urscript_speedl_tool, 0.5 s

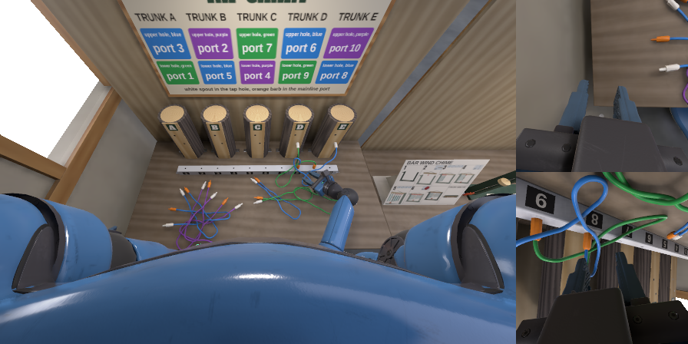R 252 779 388, -47 55 68, -70 23 -67, 36. L -548 646 111, -22 84 50, 92 35 -19, 35. Base. Head 0 62. Camera 1738, 0 88 47, 100 0 0

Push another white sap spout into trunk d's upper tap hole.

speedl(in_tool([-0.047, 0.046, 0.052, -0.24, 0.07, -0.99]), a=5) # right
rq_move(156) # right
speedl(in_tool([0.000, 0.000, 0.000, 0.00, 0.00, 0.00]), a=5) # left
rq_move(159) # left
set_base([0.000, 0.000, 0.000])
set_head([0.00, 0.00])
